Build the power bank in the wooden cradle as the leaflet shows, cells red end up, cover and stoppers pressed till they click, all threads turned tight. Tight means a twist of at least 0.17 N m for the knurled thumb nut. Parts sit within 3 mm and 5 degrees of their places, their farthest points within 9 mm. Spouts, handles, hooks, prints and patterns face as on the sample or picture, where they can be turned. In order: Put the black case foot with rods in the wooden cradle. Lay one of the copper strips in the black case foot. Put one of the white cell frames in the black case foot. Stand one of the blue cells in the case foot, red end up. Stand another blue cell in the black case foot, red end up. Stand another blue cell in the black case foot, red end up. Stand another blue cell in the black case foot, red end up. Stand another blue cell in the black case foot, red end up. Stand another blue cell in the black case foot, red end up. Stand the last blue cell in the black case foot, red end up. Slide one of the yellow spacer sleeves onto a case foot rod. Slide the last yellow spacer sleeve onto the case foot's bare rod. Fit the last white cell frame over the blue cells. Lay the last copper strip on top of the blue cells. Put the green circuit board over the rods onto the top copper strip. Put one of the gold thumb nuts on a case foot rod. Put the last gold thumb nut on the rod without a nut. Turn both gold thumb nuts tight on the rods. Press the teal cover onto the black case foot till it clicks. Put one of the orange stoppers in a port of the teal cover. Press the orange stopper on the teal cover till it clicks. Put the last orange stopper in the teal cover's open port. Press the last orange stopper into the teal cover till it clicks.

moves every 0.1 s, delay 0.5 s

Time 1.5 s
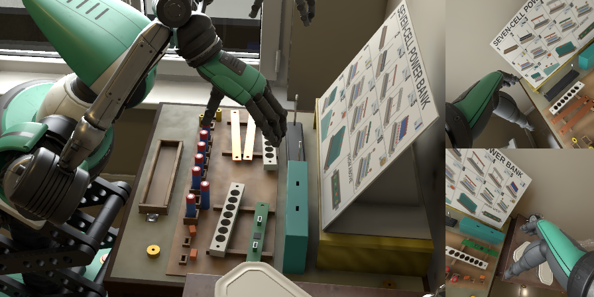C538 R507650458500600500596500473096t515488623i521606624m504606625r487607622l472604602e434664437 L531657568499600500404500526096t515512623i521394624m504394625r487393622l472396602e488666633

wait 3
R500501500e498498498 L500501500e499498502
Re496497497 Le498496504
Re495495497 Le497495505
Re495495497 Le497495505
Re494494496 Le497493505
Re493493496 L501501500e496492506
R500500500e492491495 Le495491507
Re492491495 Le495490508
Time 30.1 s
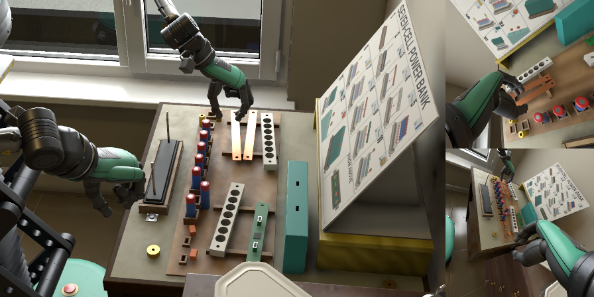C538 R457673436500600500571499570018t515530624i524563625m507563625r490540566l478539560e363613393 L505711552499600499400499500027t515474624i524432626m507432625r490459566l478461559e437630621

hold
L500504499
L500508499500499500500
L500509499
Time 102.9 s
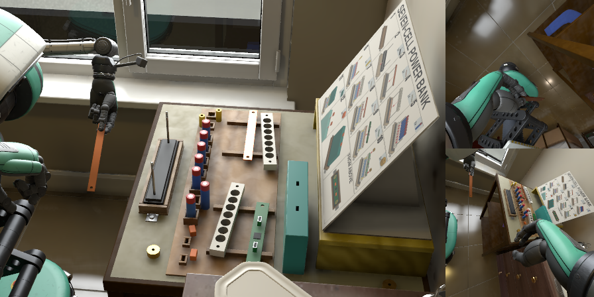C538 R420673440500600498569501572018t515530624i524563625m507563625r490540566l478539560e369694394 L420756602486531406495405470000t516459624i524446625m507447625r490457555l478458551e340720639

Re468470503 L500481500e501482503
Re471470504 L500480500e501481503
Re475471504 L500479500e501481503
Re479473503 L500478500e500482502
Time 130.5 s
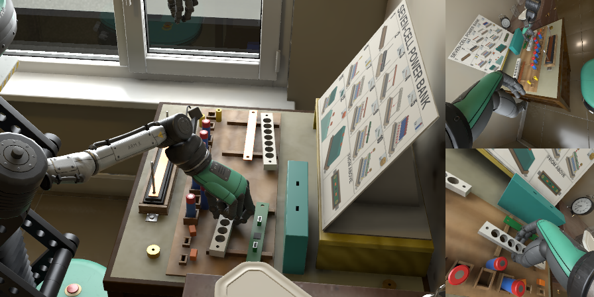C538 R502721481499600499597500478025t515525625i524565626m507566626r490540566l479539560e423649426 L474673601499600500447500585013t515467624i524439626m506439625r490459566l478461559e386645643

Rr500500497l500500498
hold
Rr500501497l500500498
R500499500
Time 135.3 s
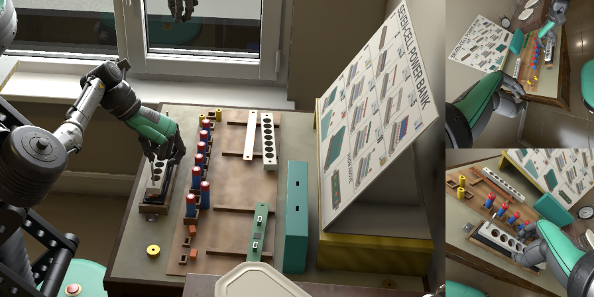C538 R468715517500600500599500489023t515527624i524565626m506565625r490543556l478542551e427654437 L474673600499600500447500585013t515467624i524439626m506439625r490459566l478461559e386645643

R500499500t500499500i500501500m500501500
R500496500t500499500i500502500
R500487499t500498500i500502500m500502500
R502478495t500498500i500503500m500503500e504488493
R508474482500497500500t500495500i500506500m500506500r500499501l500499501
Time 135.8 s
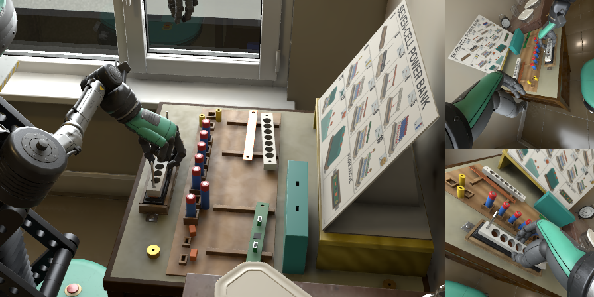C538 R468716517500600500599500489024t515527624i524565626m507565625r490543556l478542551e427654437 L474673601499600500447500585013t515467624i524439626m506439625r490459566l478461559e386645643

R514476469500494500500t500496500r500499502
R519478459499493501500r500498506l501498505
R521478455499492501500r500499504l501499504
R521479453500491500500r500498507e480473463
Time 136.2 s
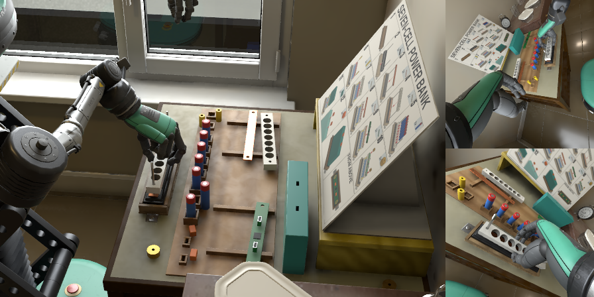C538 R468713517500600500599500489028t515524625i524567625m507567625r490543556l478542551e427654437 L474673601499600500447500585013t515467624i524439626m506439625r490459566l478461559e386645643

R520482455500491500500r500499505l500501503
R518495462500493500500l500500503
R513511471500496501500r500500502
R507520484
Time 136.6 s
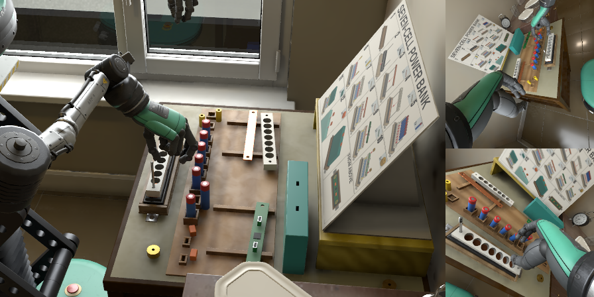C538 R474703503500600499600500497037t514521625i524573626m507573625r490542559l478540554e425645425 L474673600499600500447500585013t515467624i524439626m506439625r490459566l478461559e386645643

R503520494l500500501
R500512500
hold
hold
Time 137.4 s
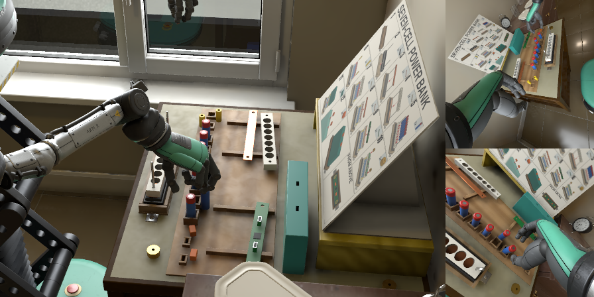C538 R484705484499600499600501509038t514520625i524573626m507573625r490540566l478540559e415638411 L474673601499600500447500585013t515467624i524439626m506439625r490459566l478461559e386645643

R500507500t500505500i500494500m500495500
R500511500t500504500i500494500m500495500
R500513499t500504500i500494500m500495500
R500512499t500505500i500494500m500495500
R500509500t500505500i500494500m500495500
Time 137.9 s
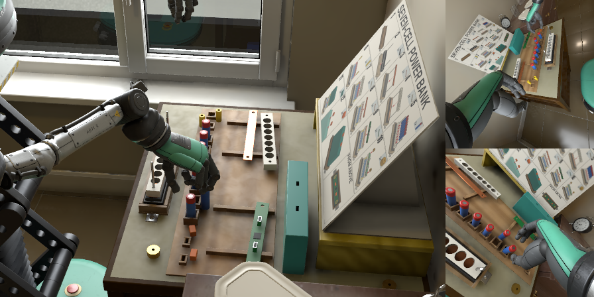C538 R484705484499600499600501509033t515523625i524570626m507571625r490540566l479539560e415638411 L474673600499600500447500585013t515467624i524439626m506439625r490459566l478461559e386645643

R500505501t499505500i500494500m500495500
R500503500t500505500i500493500m500495500
R500502500t500504499i499498499m500499499
Rt501509497i498496498m500497498r500500498l500501498
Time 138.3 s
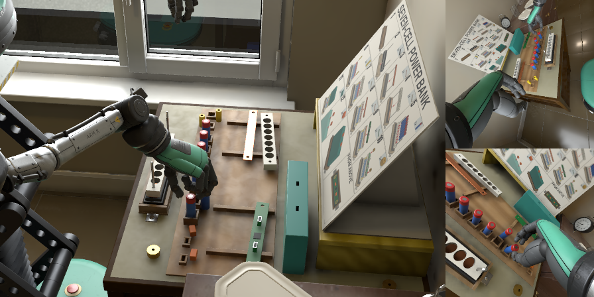C538 R484709483500600498600500509020t515528625i524563626m507564625r490540566l479539560e415640412 L474673600499600500447500585013t515467624i524439626m506439625r490459566l478461559e386645643

Rt502515495i498495497m499495497r500500497l501500497
Rt502515495i498493497m499493497
Rr500500497l501500497
R500499500r500500497
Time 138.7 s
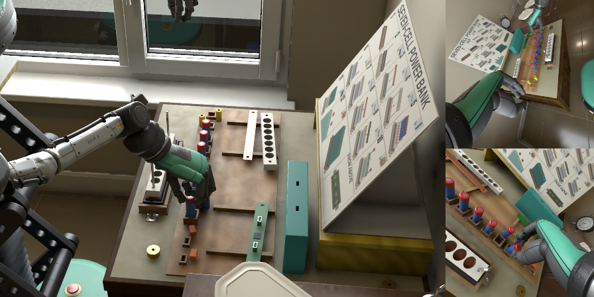C538 R484712484500600498600500509012t515532625i525557626m507560626r490540566l479539560e414642412 L474673601499600500447500585013t515467624i524439626m506439625r490459566l478461559e386645643

R499490500l500500498
R500479500r500500497l500500498e501488495
R500470500
R499466500r500501497l500501498
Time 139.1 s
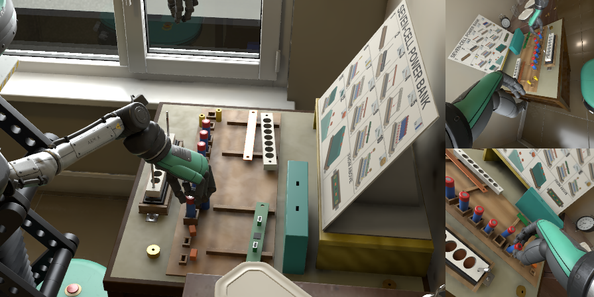C538 R484712484500600498600500509010t515534624i524557626m506560625r490540563l479539557e415642412 L474673600499600500447500585013t515467624i524439626m506439625r490459566l478461559e386645643

R495463504
R490463509500499501500
R481466517r499501498l500501498
R474471524e509492504
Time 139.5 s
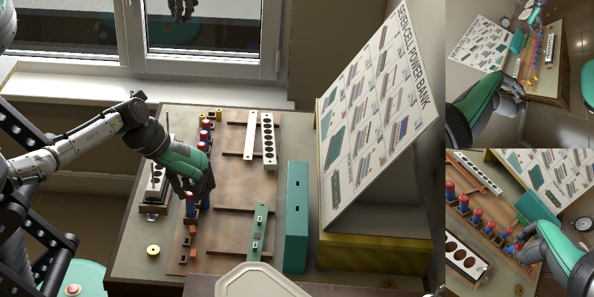C538 R484708484500600498600500509010t515534624i523557626m506560625r490540560l479539555e415640412 L474673600499600500447500585013t515467624i524439626m506439625r490459566l478461559e386645643

R469478530e513495509
R468486530t501513496r500502499l500501499
R475503524
R484520515
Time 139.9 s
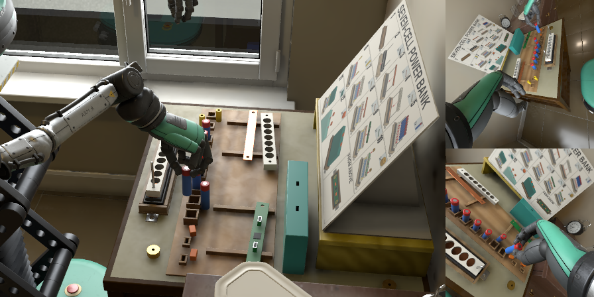C538 R482693485500600498600500509010t515534624i523557626m506560625r490541558l479540553e415634410 L474673600499600500447500585013t515467624i524439626m506439625r490459566l478461559e386645643

R493529507
R498531502
R500527500
R500520499e498506501
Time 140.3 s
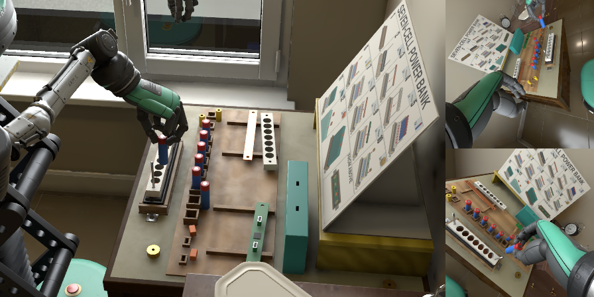C538 R470683496500600498600501509010t515534624i523557626m506560625r490542556l478541551e419633413 L474673601499600500447500585013t515467624i524439626m506439625r490459566l478461559e386645643

R500510500e500501500
hold
hold
hold
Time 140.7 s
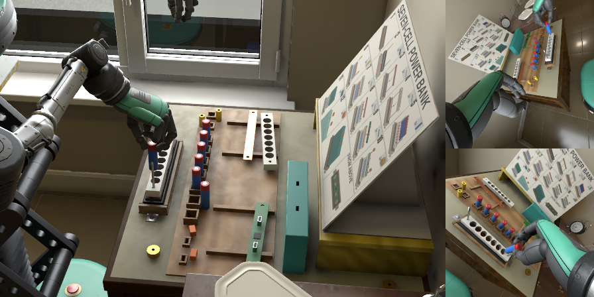C538 R465694501499600498600501509010t515534624i523557626m506560625r490543556l478542550e420639416 L474673600499600500447500585013t515467624i524439626m506439625r490459566l478461559e386645643

hold
hold
R500501500500500499500
R500502501499501498500
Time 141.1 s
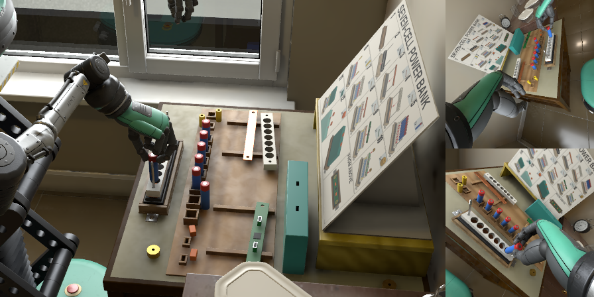C538 R465699500499600498600501509010t515534624i523557626m506560625r490543556l478542550e420640416 L474673600499600500447500585013t515467624i524439626m506439625r490459566l478461559e386645643

R500503501499501498500t500513496
R500503501
R500504500
R500505500
R500505500
R499505500
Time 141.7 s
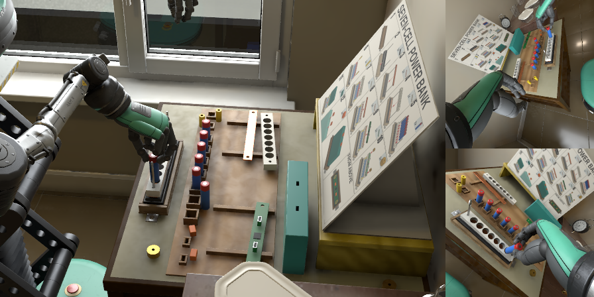C538 R465700501501600498600499509010t515534624i523557626m506560625r490543556l478542550e420641417 L474673600499600500447500585013t515467624i524439626m506439625r490459566l478461559e386645643

R499505500
R500505500
R500503500
hold
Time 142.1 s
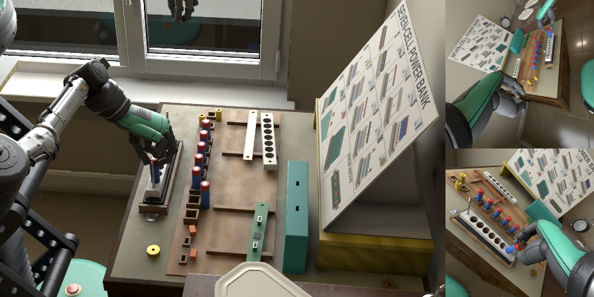C538 R466702501501600497600499509010t515534624i523557625m506560625r490543556l478542550e420642417 L474673600499600500447500585013t515467624i524439626m506439625r490459566l478461559e386645643

R500500500
hold
Rt500510497i499495498m500495498
Rt500503499i500498499m500498499
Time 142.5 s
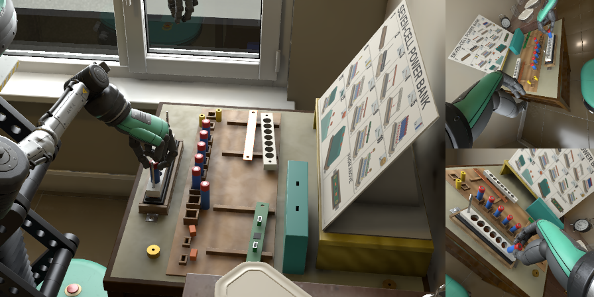C538 R465704501502600497600499509010t515534624i523557625m506560625r490543556l478542550e419643417 L474673600499600500447500585013t515467624i524439626m506439625r490459566l478461559e386645643

R500499500t500499500i500501500m500501500
R500498500t500499500i500501500m500501500
R500496500t500498500i500502500m500502500
R500488500t500498500i500503500m500502500
R502480499t500495500i500507500m500506500r500499501l500499501
R514478495t500492500i500511500m500509500r500499502l501497503
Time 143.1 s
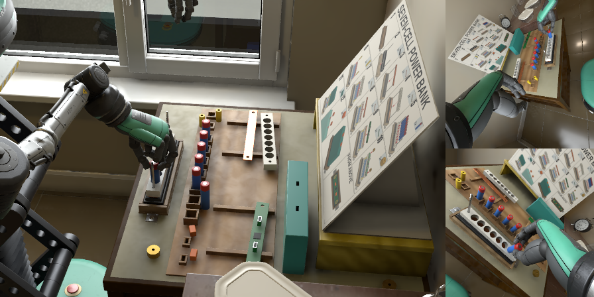C538 R465704501502600497600499509011t515533624i524558625m506560625r490543556l478542550e419643417 L474673600499600500447500585013t515467624i524439626m506439625r490459566l478461559e386645643

R529482490500500501500m500507500r500498506l500499504e504485497
R541492486r500499505l501498504e505487499
R547501485501500501500r500499503l501499505e505492501
R543512486501500501500r500498503l501499504
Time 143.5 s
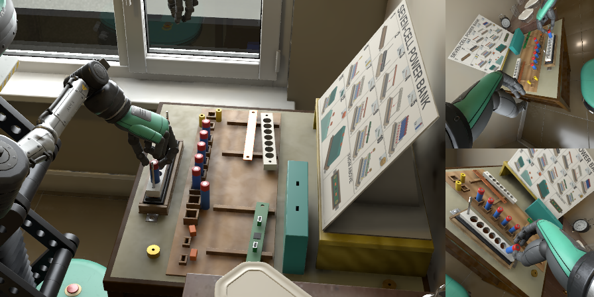C538 R466701501502600497600499509016t514530624i524560625m506563625r490543556l478542550e420642417 L474673600499600500447500585013t515467624i524439626m506439625r490459566l478461559e386645643

R534518489501500501500t501500500r500498503l500500503
R519520494r500499503l500500502
R506519498
R500512500r500501501
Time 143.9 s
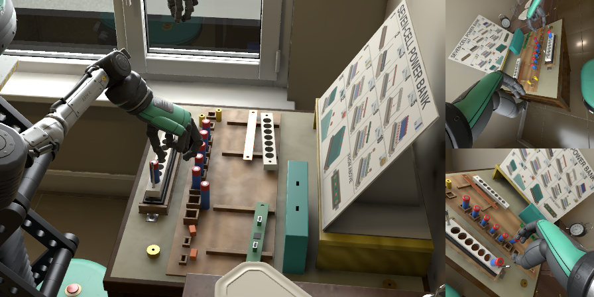C538 R479696496500600497600500509032t514523624i524570625m506570625r490541561l478539555e421637416 L474673601499600500447500585013t515467624i524439626m506439625r490459566l478461559e386645643

Rr500501501l500500501
Rr500501501
R499500500
R499501500t500503500i500497500m500497500r500500501
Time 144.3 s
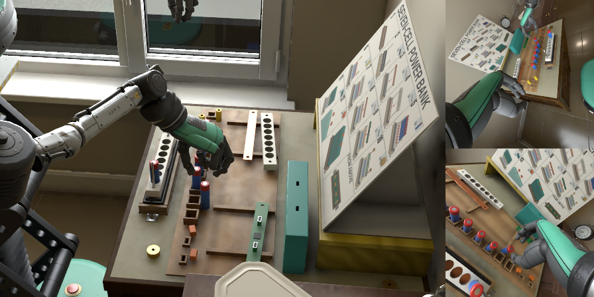C538 R491704493499600498600501509033t515523624i524571625m506571625r490539564l479539559e423639419 L474673600499600500447500585013t515467624i524439626m506439625r490459566l478461559e386645643

R499506500t500505500i500495500m500495500
R500512500i500495500
R500514500t500504500i500495500m500495500
R500513500t500504500i500495500m500495500
R500509500t500504500i500495500m500495500
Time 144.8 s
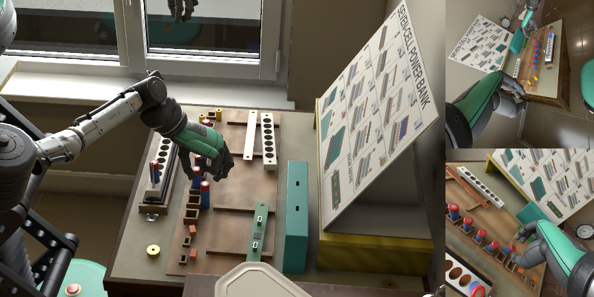C538 R491705493499600499600501509033t515523624i524571625m506571625r490540566l478539560e423640419 L474673600499600500447500585013t515467624i524439626m506439625r490459566l478461559e386645643

R500506500t500504500i500495500m501495500
Rt500504500i500494500m501495500
R500502500t500504500i500494500m500495500
Rt500503499i499498499m500499499
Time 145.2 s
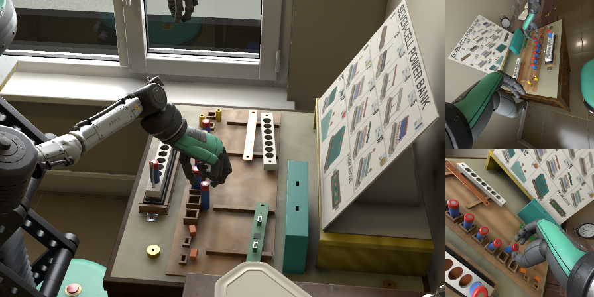C538 R491709493499600498600501509023t515528624i524565625m506565625r490540566l478539560e423641420 L474673600499600500447500585013t515467624i524439626m506439625r490459566l478461559e386645643

Rt500509497i499497498m499497498r500501498l501501498
Rt501514495i498495497m500495497r500500497
Rt501514495m500494497l501501497
R499498500i499493498m500493497r500500497
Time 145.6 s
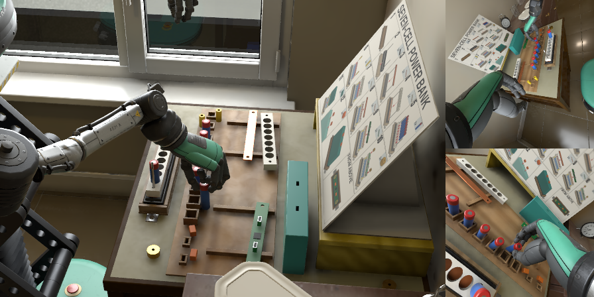C538 R491712493499600498600501509014t515532625i524560626m507560626r490540566l478539560e422643421 L474673600499600500447500585013t515467624i524439626m506439625r490459566l478461559e386645643

R498489500r500500497l500500498e501493497
R496479502r500500497l500500498e501489495
R486471508t501513496r500500497l500500498e501488495
R475467513
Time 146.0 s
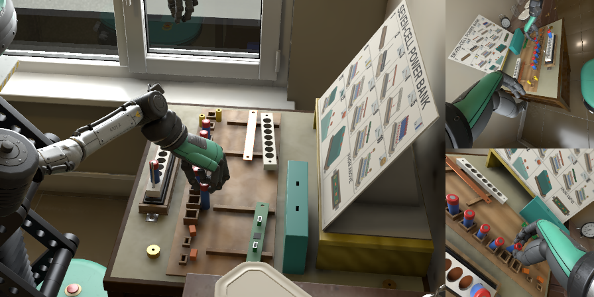C538 R491712493499600498600501509011t515534624i524559625m506560625r490540564l479540558e422643421 L474673600499600500447500585013t515467624i524439626m506439625r490459566l478461559e386645643

R470463516r500501497l500501498
R468462517
R467463518
R468468517r499501498l500501498
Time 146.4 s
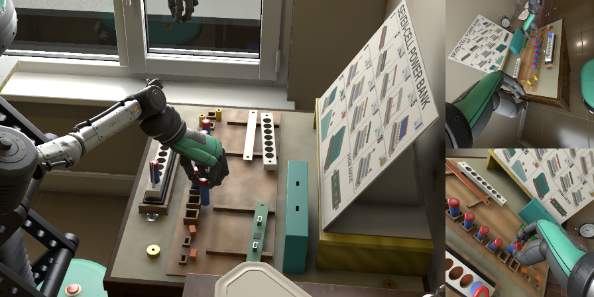C538 R490708493499600499600501509011t515533624i524558625m506559625r490540561l479540556e423641420 L474673600499600500447500585013t515467624i524439626m506439625r490459566l478461559e386645643

R473487515e506497505
R479508512
R489523506
R496529502r500502499l500500499
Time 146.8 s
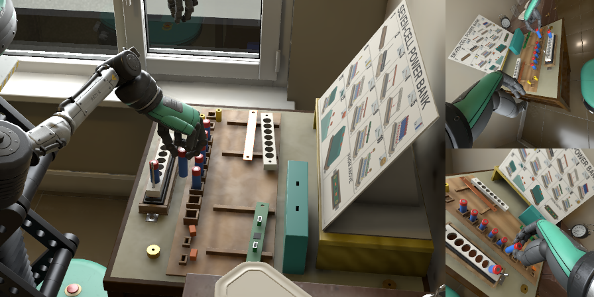C538 R478693499500600499600500509010t515534624i524558625m506559625r491541558l479541553e423637418 L474673600499600500447500585013t515467624i524439626m506439625r490459566l478461559e386645643

R500527500
R500520500
R500511500
hold
